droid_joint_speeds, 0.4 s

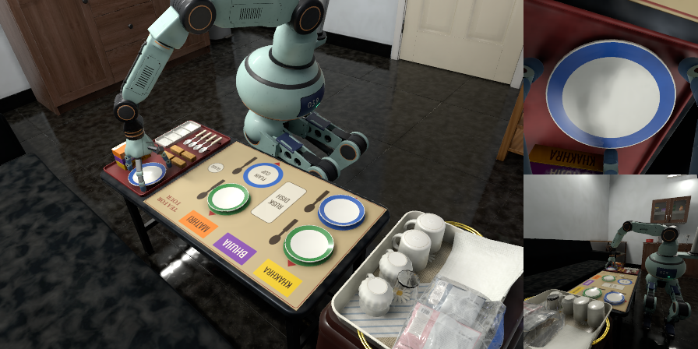R joints 108 76 71 21 39 -19, -243 -570 453, 0 -1 -100, -27 -96 1, 140, tips 0 -78 147, 68 39 147, -67 39 146. Torso joints 23. Base. Camera 798 -1058 1240, -56 56 -62, 75 66 -8

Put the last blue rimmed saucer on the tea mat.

[0.00, 0.00, 0.00, 0.00, 0.00, 0.00, 0.24, 0.000, 0.034, 0.001, -0.031, -0.019, -0.002, 0.025, -0.014, 0.001, 0.000, 0.000, 0.000, 0.000]
